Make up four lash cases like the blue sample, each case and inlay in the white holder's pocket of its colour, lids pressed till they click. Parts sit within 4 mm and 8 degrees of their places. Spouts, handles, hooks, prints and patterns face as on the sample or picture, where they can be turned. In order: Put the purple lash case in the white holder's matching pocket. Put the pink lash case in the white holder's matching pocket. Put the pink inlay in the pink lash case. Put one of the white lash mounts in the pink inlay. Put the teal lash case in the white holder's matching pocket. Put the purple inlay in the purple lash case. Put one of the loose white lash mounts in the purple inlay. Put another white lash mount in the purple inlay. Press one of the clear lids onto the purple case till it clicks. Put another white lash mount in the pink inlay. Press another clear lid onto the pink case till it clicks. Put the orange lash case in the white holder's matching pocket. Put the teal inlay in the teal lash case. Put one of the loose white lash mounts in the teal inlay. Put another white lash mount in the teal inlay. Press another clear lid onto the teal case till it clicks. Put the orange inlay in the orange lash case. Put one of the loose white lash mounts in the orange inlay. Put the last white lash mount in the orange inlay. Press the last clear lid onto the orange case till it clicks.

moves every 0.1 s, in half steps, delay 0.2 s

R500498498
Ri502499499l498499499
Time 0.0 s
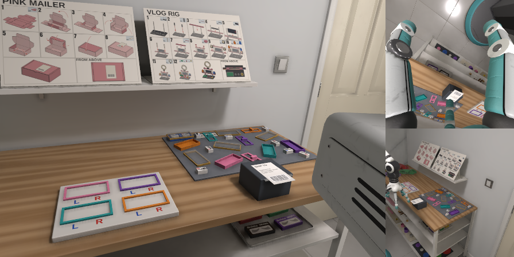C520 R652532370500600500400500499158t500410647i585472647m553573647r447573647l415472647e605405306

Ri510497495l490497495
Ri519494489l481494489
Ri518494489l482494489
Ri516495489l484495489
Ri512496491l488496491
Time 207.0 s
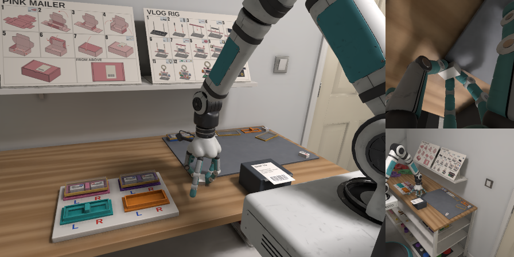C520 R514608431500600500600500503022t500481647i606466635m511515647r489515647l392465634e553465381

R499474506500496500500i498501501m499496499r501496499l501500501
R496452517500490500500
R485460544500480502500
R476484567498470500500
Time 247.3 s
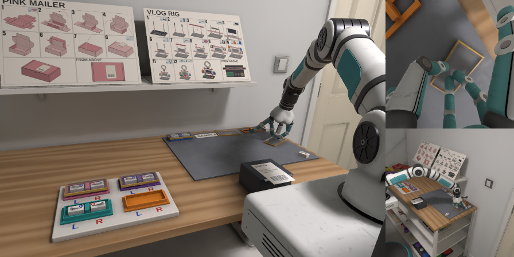C520 R601604523491597523535525410012t500485645i601467638m508510645r491511644l393466635e596498418

R502470491
R500464500
R500472498
R500482498
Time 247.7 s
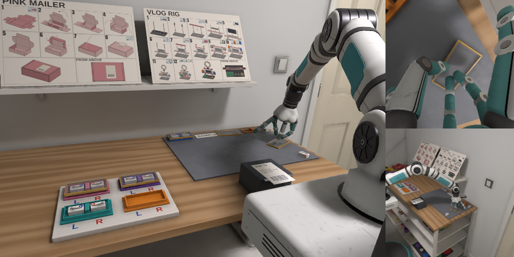C520 R603600519491597521535523409014t500485645i601467638m508511645r491512645l393466635e596493416

hold
hold
hold
R502498498497492497500t500497501i501500499m502503501r498503501
R501498496492484493500t500485503i505498496m510513502r491513503l497499497
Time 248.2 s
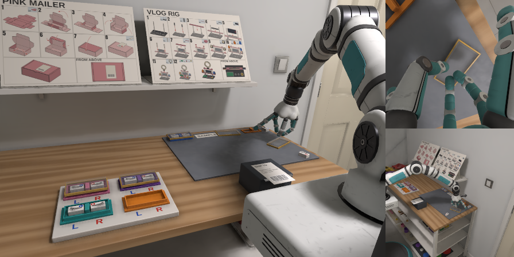C520 R603597519491597521535522409014t500485645i601467638m508511645r491512645l393466635e596491415

R503498493488474490500t500471502i509497493m517524501r483523502l496499496
R502498491485466487500t500471501m518525501r482524501l494498494
R502502491483464487500i506498495
R503502493483466489500i504499497
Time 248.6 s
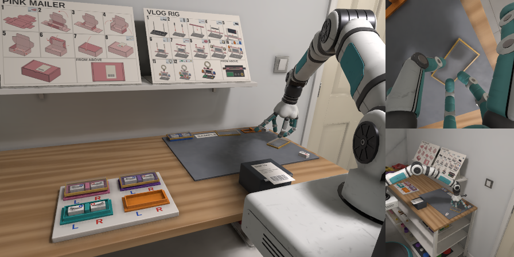C520 R604597518494599515546516413041t500470647i606466635m516522647r483523647l393465635e596494416

R503508493486474493500m503504499
R503510493491482496500
R501508496l498499498
R500502498498498500500
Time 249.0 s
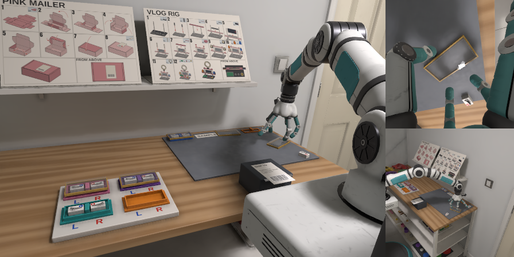C520 R604599517499600502567502425082t500451647i613463629m529539647r471539647l392465633e594501420

R500498498
hold
R500500498t500502499m499499500r502498499l495498495
R500516498t500506499m497496500r504495499
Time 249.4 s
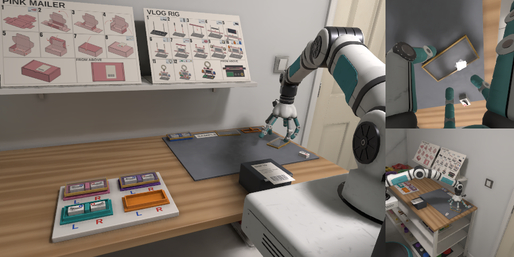C520 R604600516500600500570500428083t500451647i613463629m529540646r471540647l392465634e594503421

R499530496t500509500m495493500r505493500
R499530496t500511500m494491500r506491500l496499496
R500516498t500511500m493491500r507491500
R500506498t500511500m493491500r507490500
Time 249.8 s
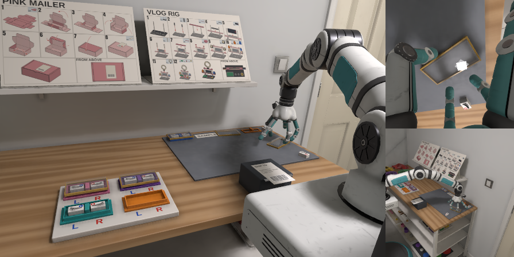C520 R604603516500600500569500428073t500456646i613463629m527537646r474536646l391464633e594505421

Rt500509500m493491500r507491500
Rt500501499m500500499r501498499l497499497
Rt500502498i497501502m501499499l499500499
Ri496501504r500498498l501500500
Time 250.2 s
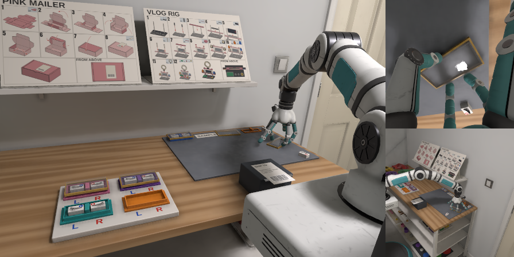C520 R604606516500600500569500428054t500466648i613463629m520529647r480529648l391465633e594506422

Ri496501504l501500501
R500494498i494502505
R502480498i497501503l499500499
R497462497500498500500
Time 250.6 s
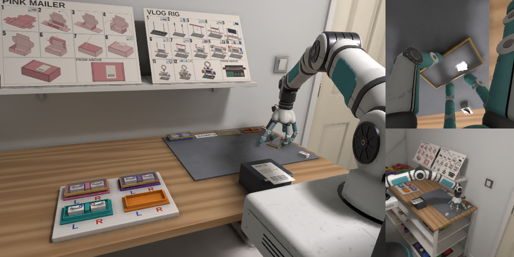C520 R604606516500600500569500428055t500465646i610464632m521529647r479529647l394465635e594506422

R483444485500490500500
R461438470500480500500r500497499l502501502
R432452449500468500500
R410474432500456500500
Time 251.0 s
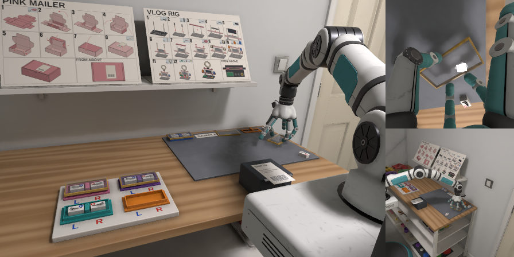C520 R603599515500600500572500430055t500465646i605466636m521529647r479529647l394465635e594501420

R398490424500450500500l499500499
R398496424500450500500
R398498424500450500500
R400498423500450500500
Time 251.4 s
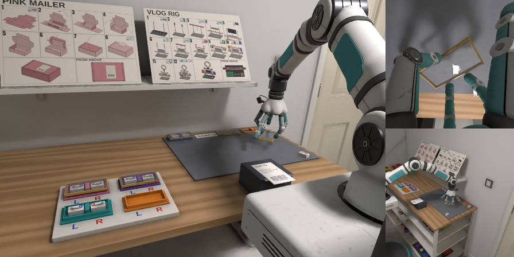C520 R585593503500600500589500454055t500465646i605466636m521529647r479529647l395466636e585484411

R400498423498450500500
R400498425498450500500
R400498425498450502500
R400498423498450502500
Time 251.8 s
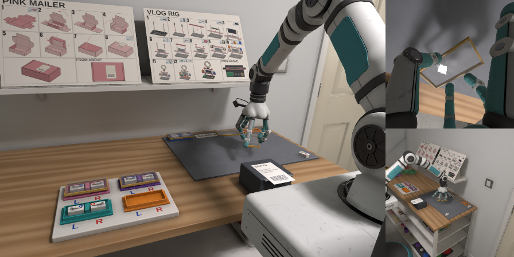C520 R563593486500600500600500490055t500465646i605466636m521529647r479529647l397467637e576474402

R400498423500450500500
R400498425500450500500
R400498425498450502500
R400498425498450502500
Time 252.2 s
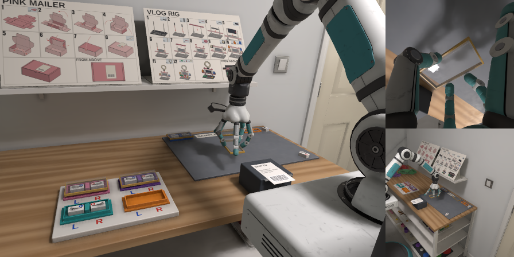C520 R541593470500600500596499528055t500465646i605466636m521529647r479529646l397467637e567469393

R400496425500450500500
R400496425500450500500
R402498425498450502500
R402498427498450502500
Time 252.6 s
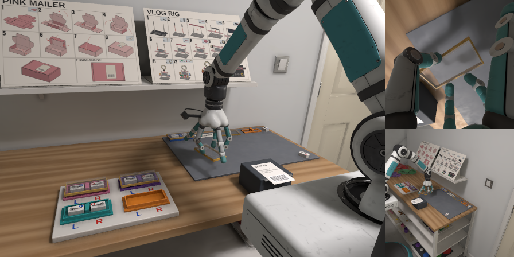C520 R519593455501600501579499562055t500465646i605466636m521529647r479529646l397467637e558466386

R400498425498450500500
R400498425500450500500t500503499r499497499
R400498425500448502500
R402498425498448502500
